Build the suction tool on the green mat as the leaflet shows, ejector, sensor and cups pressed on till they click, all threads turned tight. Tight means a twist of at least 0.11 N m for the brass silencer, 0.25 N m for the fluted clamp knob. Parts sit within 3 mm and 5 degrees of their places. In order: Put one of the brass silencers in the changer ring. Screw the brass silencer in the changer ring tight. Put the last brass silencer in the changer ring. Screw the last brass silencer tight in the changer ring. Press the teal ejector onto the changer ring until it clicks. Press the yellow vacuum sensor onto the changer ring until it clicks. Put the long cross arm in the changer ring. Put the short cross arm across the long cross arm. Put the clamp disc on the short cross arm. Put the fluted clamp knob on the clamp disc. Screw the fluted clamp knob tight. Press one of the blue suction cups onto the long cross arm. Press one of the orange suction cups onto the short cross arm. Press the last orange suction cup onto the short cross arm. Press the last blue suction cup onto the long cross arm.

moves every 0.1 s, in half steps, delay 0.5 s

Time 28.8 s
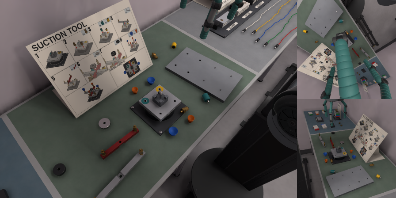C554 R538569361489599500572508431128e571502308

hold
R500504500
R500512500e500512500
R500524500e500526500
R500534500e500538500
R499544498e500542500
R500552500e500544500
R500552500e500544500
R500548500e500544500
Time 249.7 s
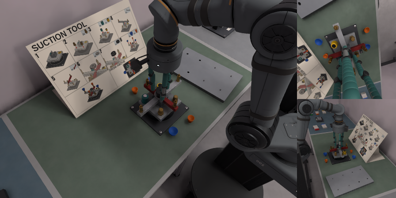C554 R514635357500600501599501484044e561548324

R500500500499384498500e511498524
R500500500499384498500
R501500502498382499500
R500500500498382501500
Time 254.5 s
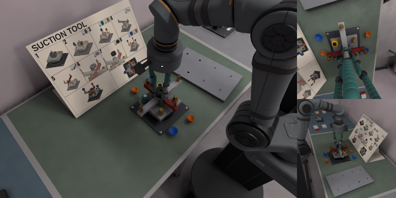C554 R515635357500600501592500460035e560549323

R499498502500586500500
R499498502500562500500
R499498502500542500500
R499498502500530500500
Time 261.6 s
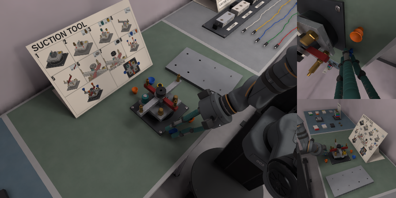C554 R524657330427568496568573506025e584553309

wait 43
R500492500
R500480500
R498458501
R496438501
R492420502500500500500e520480426
R490408503
R488400503
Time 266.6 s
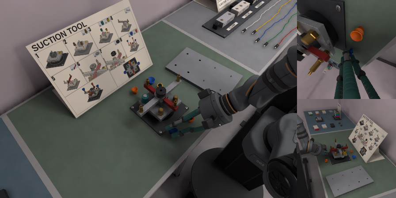C554 R524655330427568496568573506025e584552306

R483402507498502501500
R468418513498502501500
R453438518499504502500
R432462525501506502500
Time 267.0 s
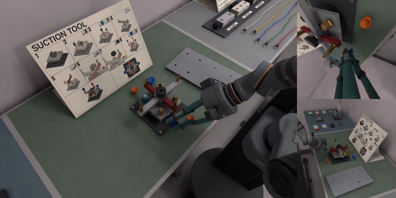C554 R523638330428569496569572506025e588548291

R418482532501506502500
R415498530501506504500
R425506528501508504500
R447514519
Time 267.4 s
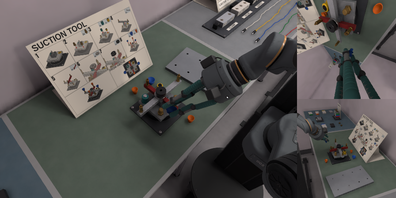C554 R517621332428570497570572503025e589547283

R468520513501504504500
R485518506
R496514501
R500508500
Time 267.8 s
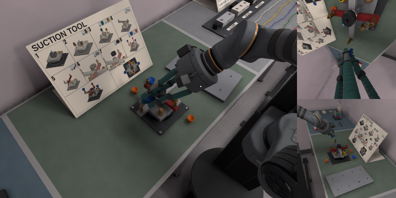C554 R500619338428570500570572500025e582548291

hold
hold
hold
hold
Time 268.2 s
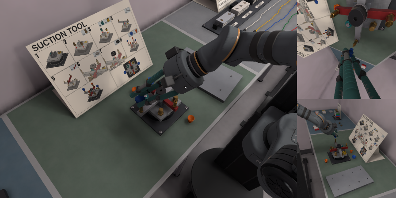C554 R496623339427569502569573500031e579548294

hold
hold
hold
hold
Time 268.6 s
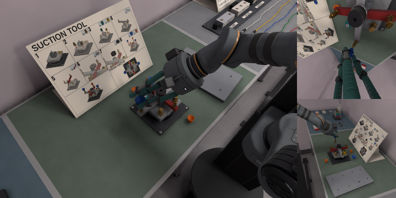C554 R496623339427568502568573500035e579548294

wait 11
R500502500
R502504499501500498500
R502508499
R500508500
R500510500
R499510498
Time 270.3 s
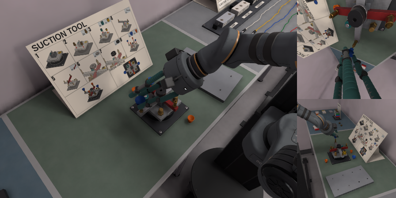C554 R496623339427568502568573500036e579548294

R498510499
R498510499
R498510499
hold
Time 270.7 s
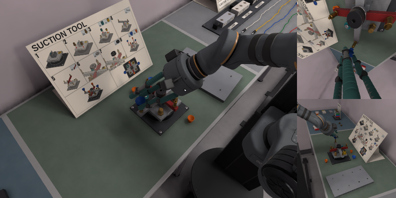C554 R496624340428569502569572500036e579549294

hold
hold
hold
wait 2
R498510499
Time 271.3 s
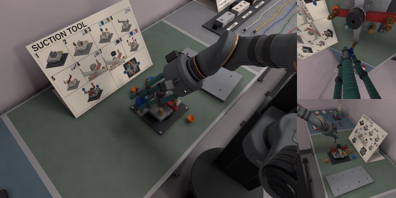C554 R496625340427569503569573500036e579549295

hold
R498514499499500498500
R498516501
R498518501
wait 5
